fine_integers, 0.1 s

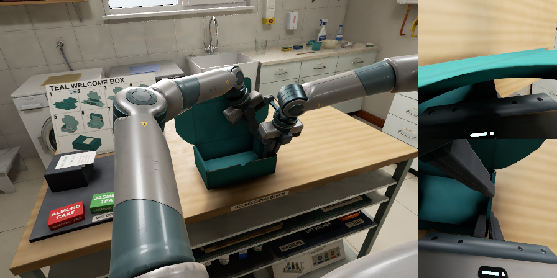R 647 -139 41, 35 3 -93, 6 -100 -1, 9. L 704 -129 88, 3 -45 -89, 7 -89 45, 0. Base. Camera 17 220 539, 84 -20 -51, -26 -97 -5
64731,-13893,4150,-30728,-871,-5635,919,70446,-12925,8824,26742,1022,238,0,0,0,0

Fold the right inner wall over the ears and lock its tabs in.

64702,-13692,2014,-30672,-1088,-5421,26,70484,-13222,5768,27020,1033,161,0,0,-1,0
